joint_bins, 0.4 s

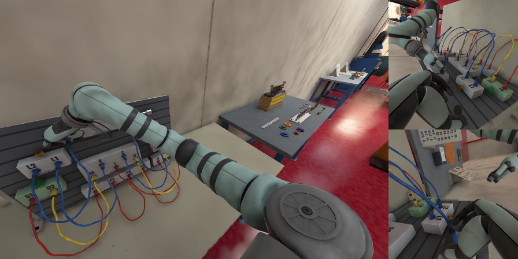R joints 74 16 -26 83 81 -93 -16, 579 56 356, 57 3 -82, -1 100 4, 11, tips 15 23 90, 15 56 92, 5 37 62. L joints 66 42 1 95 124 -139 -10, 544 247 425, 57 14 -81, 0 99 17, 12, tips 14 -22 91, 14 -57 92, 6 -36 62. Torso joints 290. Base. Head -38 31. Camera 108 -53 637, 64 -52 -57, -61 -79 5

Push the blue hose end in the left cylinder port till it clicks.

128 127 127 128 127 128 129 11 128 132 128 128 122 128 128 128 128 128 128 128 128 128 128 128 39 128 128 128 128 128 128 128 128 128 128 128 128 128 128 128
